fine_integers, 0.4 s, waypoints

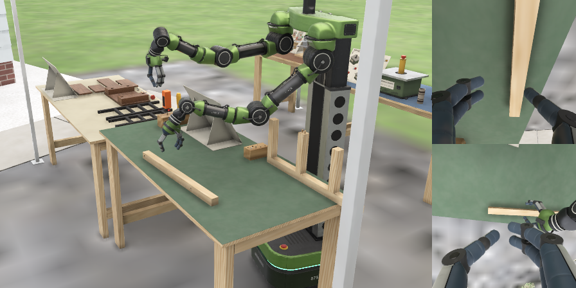R 795 -98 1195, -3 15 -99, -50 85 15, 12, tips 0 -15 146, 12 14 147, -12 14 146. L 770 72 917, 4 -25 -97, 97 24 -2, 60, tips 0 39 145, 12 -38 147, -12 -38 147. Base. Camera 1181 2182 1815, -27 -88 -38, -96 29 0
79457,-9752,119466,-8076,30119,2447,1239,0,-1514,14558,1151,1427,14670,-1152,1441,14616,77000,7227,91746,18162,23219,-2535,5952,0,3879,14537,1152,-3771,14665,-1151,-3794,14686,0,0,0

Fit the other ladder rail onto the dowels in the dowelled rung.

79413,-9614,119478,-8076,30121,2456,1297,0,-1526,14564,1152,1484,14680,-1151,1453,14612,76374,18995,88388,18220,25607,-48,5957,0,3914,14550,1151,-3802,14668,-1152,-3826,14689,8,-4,-1
